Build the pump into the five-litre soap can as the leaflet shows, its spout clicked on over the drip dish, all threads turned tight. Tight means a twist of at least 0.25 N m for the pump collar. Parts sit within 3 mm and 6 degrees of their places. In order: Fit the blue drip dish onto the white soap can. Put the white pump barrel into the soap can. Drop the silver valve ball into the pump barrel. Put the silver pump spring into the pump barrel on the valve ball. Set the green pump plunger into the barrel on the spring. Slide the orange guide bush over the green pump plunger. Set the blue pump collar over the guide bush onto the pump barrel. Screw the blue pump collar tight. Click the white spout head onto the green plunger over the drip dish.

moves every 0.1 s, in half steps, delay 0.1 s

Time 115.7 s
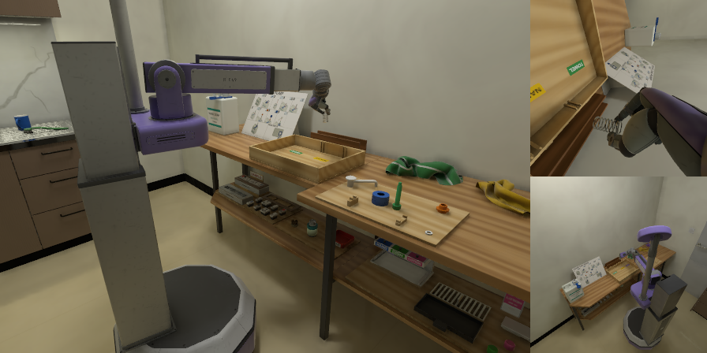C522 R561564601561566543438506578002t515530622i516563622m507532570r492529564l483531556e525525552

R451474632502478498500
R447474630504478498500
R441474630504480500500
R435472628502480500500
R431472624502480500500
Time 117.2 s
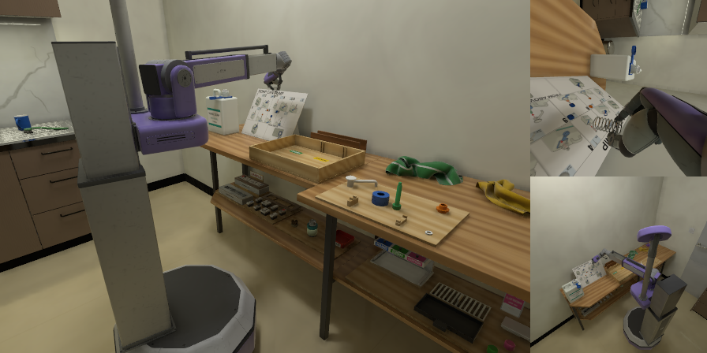C522 R506546693533566568408505540002t515530622i516563622m507532570r492529564l483531556e501510630

R385470583502484502500
R384468577502486502500
R378466573502486504500
R376466565500486504500
R372464561500486504500t503516495
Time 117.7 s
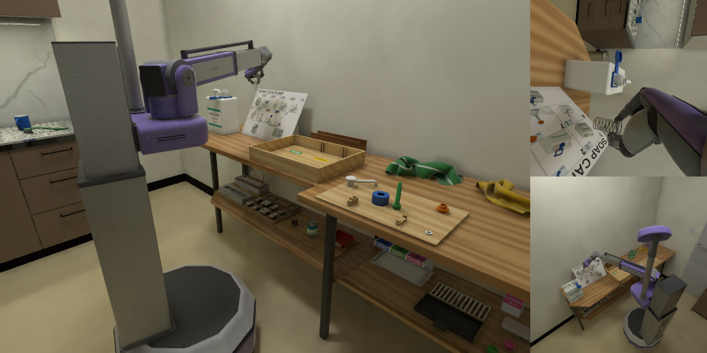C522 R478539714524566571404504528002t515530622i516563622m507532570r492529564l483531556e482504651

R374466553500488502500
R374474549500490504500
R382490541496490504500
R396506535494492506500
R424516524494494504500
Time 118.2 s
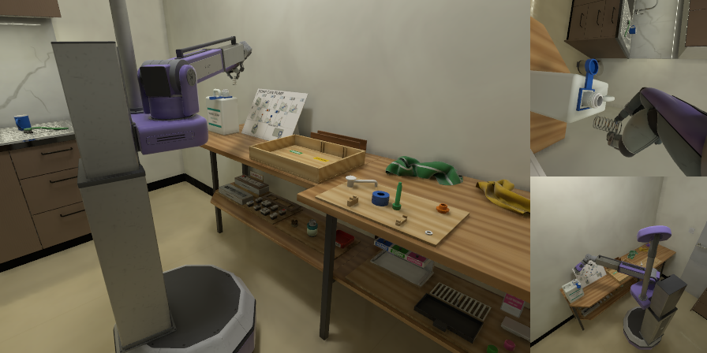C522 R446533729515568572402502519002t516530622i516563622m507532570r492529564l483531556e459498666

R448520514496496504500
R472514506
R488506500
hold
hold
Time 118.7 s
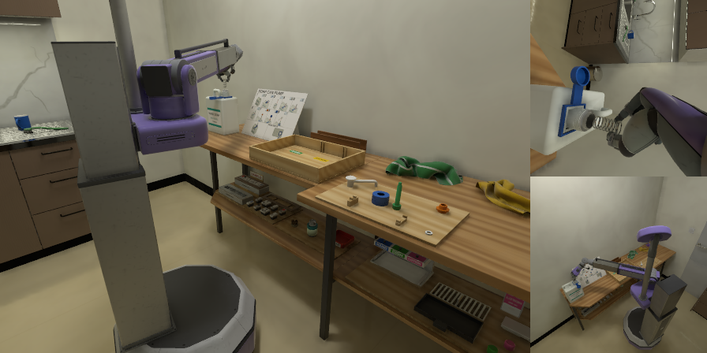C522 R434537733511571570401500516002t516530622i516563622m507532570r492529564l483531556e451501671

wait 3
R500496496
hold
R502496496
hold
Rt500516494
hold
hold
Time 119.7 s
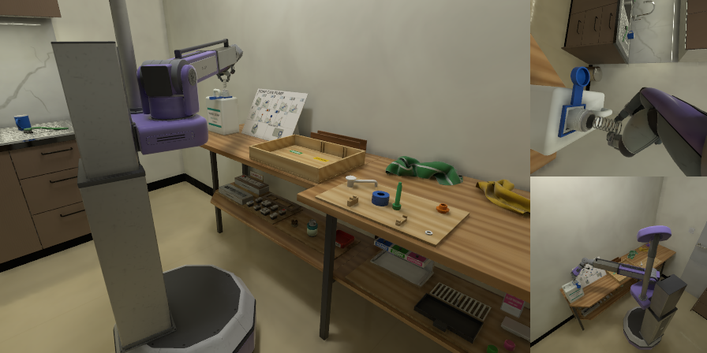C522 R434537732511571570401500516002t516530622i516563622m507532570r492529564l483531556e451501671

hold
hold
hold
R500500496
R500504496t503515495
R500510496
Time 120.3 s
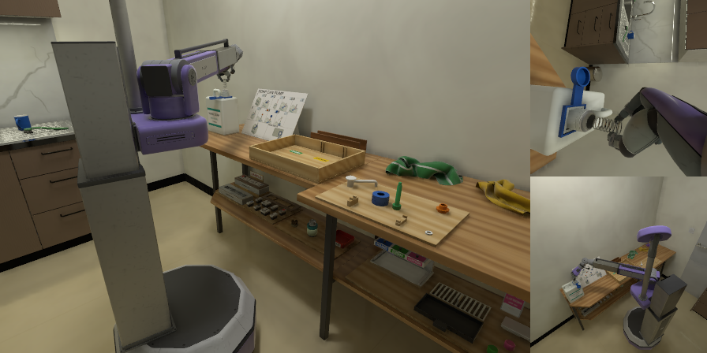C522 R434537732511571570401500516002t514530622i516563622m507532570r492529564l483531556e451501671

R500518498
R500526498
R500532498
R500532496
R500528496
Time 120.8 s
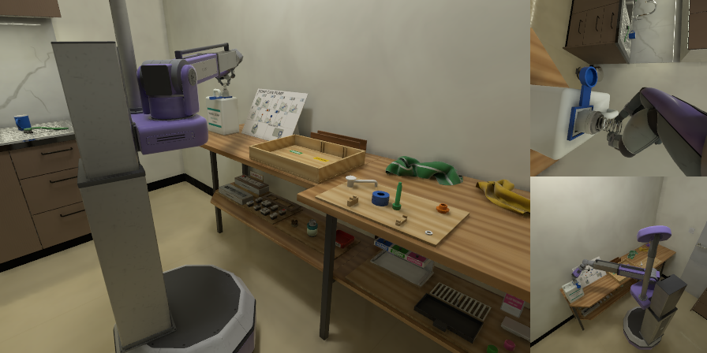C522 R434544732511571570401500516002t516530622i516563622m507532570r492529564l483531556e451506671

R500518498
R500508498t501512496i502489497
Rt500504499i500496499r500500499
Rt500499500i500501500r500500499l501500500
Rr499500500l499500500
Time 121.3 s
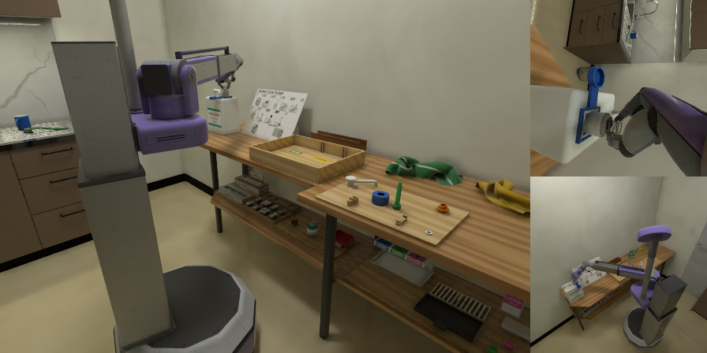C522 R434547732511571570401500516003t516530622i516564622m507532570r492529564l483531556e451510671

Rt500499500r499500500l499500500
R500498498i500501500r500500499l500500501
Rt500497500i500503500r501500500l501500500
Rt500493499i500507500m500500503r500500503l501500504
Rt500495500m500501507r500501506l501499506
Rm500500509l500500506
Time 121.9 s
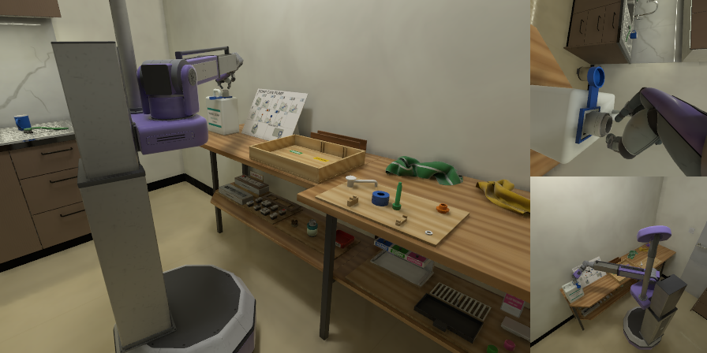C522 R434547732511571570401500516010t515525622i516568622m507532571r492529565l483531557e451510671

Rm500503510l499501509
Rr499501503
Rm500503505r499501503
Rr499501503
Rm499501503r500501503l501501502
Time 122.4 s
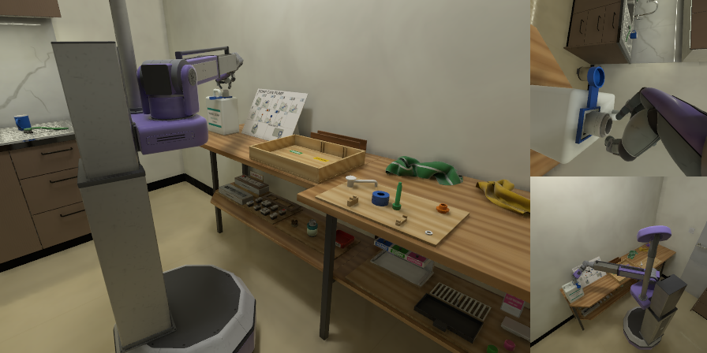C522 R434547732511571570401500516016t515522622i516572622m507535584r491531574l481531568e451510671

Rl501501502
Rr500500502l501501502
hold
R500494496r500500501
R500488494l500500501
R506482486
R516476474500502500500
R538478458502506500500t499504500i499501501
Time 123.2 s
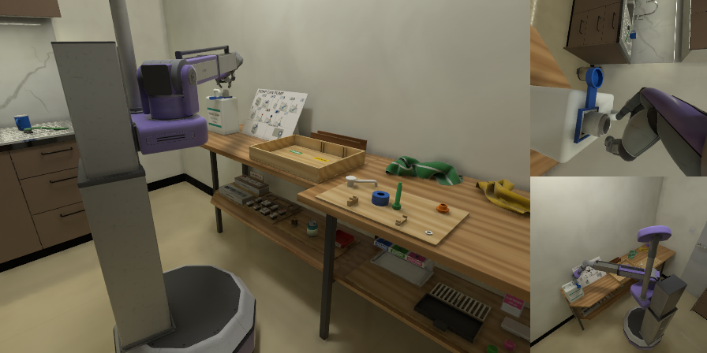C522 R434546731511571570401500516017t515522622i516572622m506536586r492532578l481532570e451509670

R564484438504510500500i499499501
R590500423504514500500t500503500i500497500
R609514411504516498500t500504499i500495499
R621524405504520498500t501500500i500498500m500500501
R623526403504520500500
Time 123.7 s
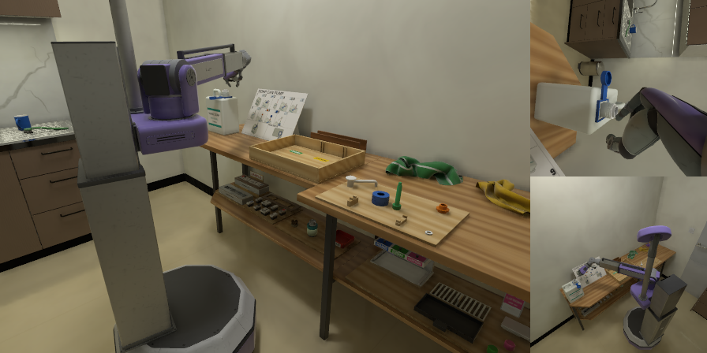C522 R452544716518569570403500525011t515526622i515569623m506536586r492532578l481532570e462508652

R625526403504522500500t500499500
R625526401502524498500
R621524399502524498500
R621524395502524498500
R619522395502524498500
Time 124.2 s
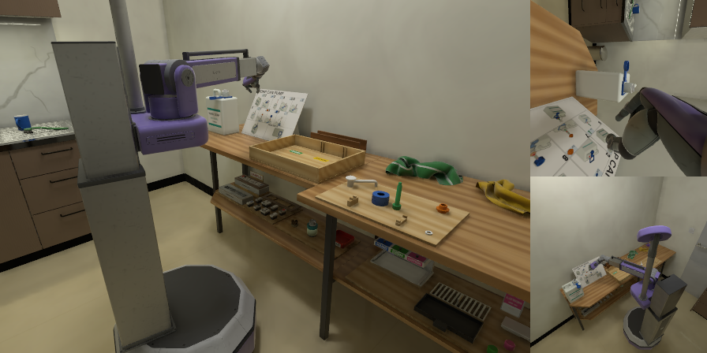C522 R482551692531566568409499542011t515526622i515569623m506536587r492532578l481532570e480515626

R617522393502526498500
R617522389500526498500
R611520387500526498500
R611518383500528498500
R605518381500528498500
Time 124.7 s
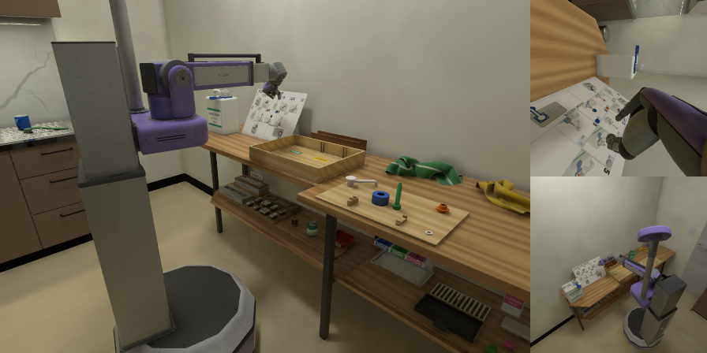C522 R512557665545565562420499560011t515526622i515569623m506536587r492532578l481532570e495521601

R603520377500528498500
R601520373500528498500
R595518373500528498500
R593518369500530498500
R589518365500530498500
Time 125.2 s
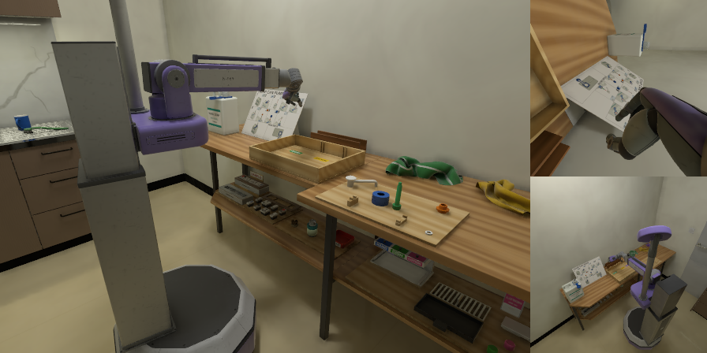C522 R537561634558564551435499576011t515526622i515569623m506536587r492532578l481532570e506525576

R585516363500530498500
R579516364500528500500
R577518360500530498500
R573518358500530498500
R569518356498530498500
